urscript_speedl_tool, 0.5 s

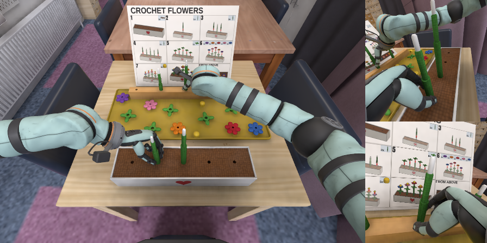R 17 451 498, -50 82 28, 50 0 87, 15, tips 13 20 104, 13 59 105, 5 36 62. L -70 425 181, 38 84 -39, -71 -1 -70, 4, tips 14 -28 104, 13 -51 105, 6 -38 54. Base. Head 0 40. Camera 1251, 0 81 58, 100 0 0

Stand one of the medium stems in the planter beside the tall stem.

speedl(in_tool([0.000, 0.000, 0.000, 0.00, 0.00, 0.00]), a=5) # right
rq_move(249) # right
set_thumb([0.000, 0.017, 0.001]) # right
set_index([0.000, -0.015, 0.000]) # right
set_middle([0.000, 0.000, 0.000]) # right
speedl(in_tool([-0.006, -0.001, -0.009, 0.00, 0.00, 0.00]), a=5) # left
rq_move(245) # left
set_thumb([-0.001, 0.012, 0.003]) # left
set_index([-0.002, -0.011, 0.004]) # left
set_middle([0.000, 0.000, 0.000]) # left
set_base([0.000, 0.000, 0.000])
set_head([0.00, 0.00])
